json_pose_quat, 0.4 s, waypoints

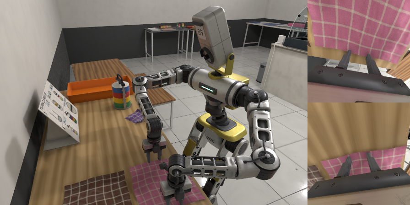R 427 -22 28, 1 1 -100, -96 27 -1, 45. L 498 225 29, 0 0 -100, -96 27 0, 45. Base. Camera 848 592 760, -50 -73 -48, -82 57 0
{"right": {"position": [0.427, -0.022, 0.028], "rotation": [0.005, -0.604, 0.797, -0.001], "gripper": 0.045}, "left": {"position": [0.498, 0.225, 0.029], "rotation": [0.000, 0.604, -0.797, -0.002], "gripper": 0.045}, "base": [0.000, 0.000, 0.000]}

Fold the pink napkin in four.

{"right": {"position": [0.425, -0.020, 0.015]}, "left": {"position": [0.495, 0.216, 0.015]}}
